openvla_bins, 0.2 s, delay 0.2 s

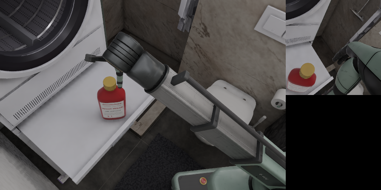R -65 -74 735, -10 56 82, 12 -82 57, 85, tips 15 -3 124, 21 97 125, 4 97 125, -13 97 122. Camera 951, 4 -53 -85

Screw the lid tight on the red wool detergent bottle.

done
